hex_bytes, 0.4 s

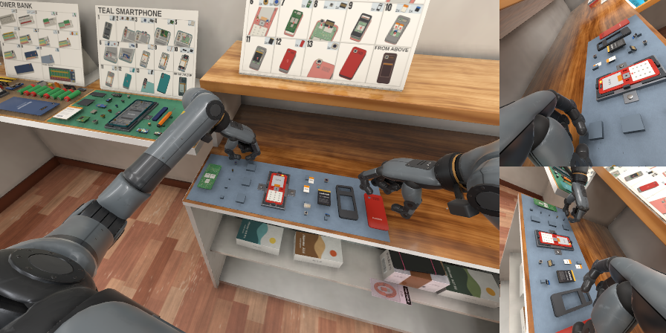R 291 398 289, 0 100 0, -52 0 85, 25, tips 17 18 107, 27 75 109, 6 44 75, -13 40 66. L -21 474 504, 0 100 -1, -98 0 -21, 2, tips 17 -33 108, 25 -59 109, 6 -44 75, -13 -40 66. Base. Camera 506, 0 71 70, 100 0 0

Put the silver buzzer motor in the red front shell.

800800800800800800BBB80080080080080080080080080080080080075D8DD8798157EA737F93800800800800800800800800800800800800800800800
